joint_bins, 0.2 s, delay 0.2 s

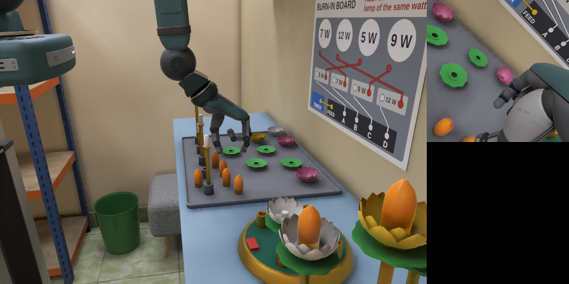R joints 5 51 127 -34 0, 511 -26 898, 0 0 -100, 100 -8 0, 26, tips 15 18 125, 15 75 125, 6 43 74. Torso joints 790. Base. Camera 371 -736 1193, 12 92 -36, 99 -15 -3

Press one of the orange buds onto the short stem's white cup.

126 133 127 124 128 69 128 128 128 128 128 128 128 128 128 128 128 128 128
